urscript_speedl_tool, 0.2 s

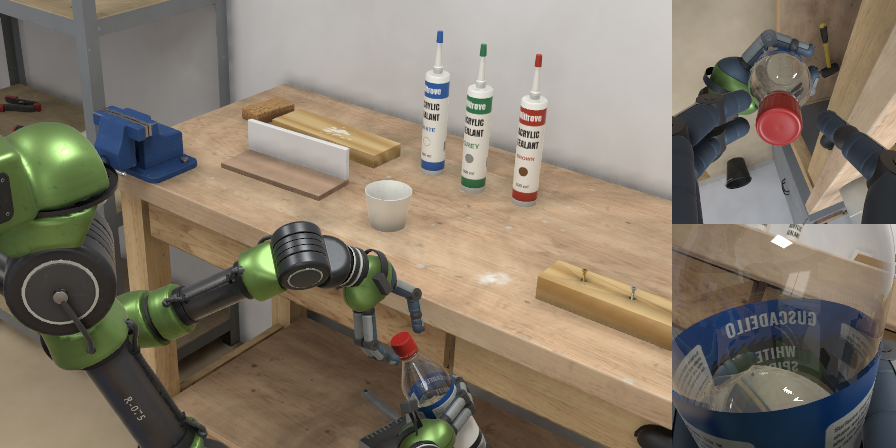R 186 982 1328, 37 -21 91, 80 -42 -42, 15, tips 0 -20 142, 12 12 142, -12 12 142. L 108 869 1292, 47 88 1, 65 -36 67, 51, tips 0 34 145, 12 -33 147, -12 -34 146. Camera 1772, 0 46 89, 100 -1 0

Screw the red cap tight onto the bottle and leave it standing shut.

speedl(in_tool([0.000, 0.000, 0.000, 0.00, 0.00, 0.00]), a=5) # right
rq_move(253) # right
set_thumb([0.000, 0.000, 0.000]) # right
set_index([0.000, 0.000, 0.000]) # right
set_middle([0.000, 0.000, 0.000]) # right
speedl(in_tool([-0.002, -0.002, -0.039, 0.00, 0.00, 0.00]), a=5) # left
rq_move(153) # left
set_thumb([0.000, 0.000, 0.000]) # left
set_index([0.000, 0.000, 0.000]) # left
set_middle([0.000, 0.000, 0.000]) # left
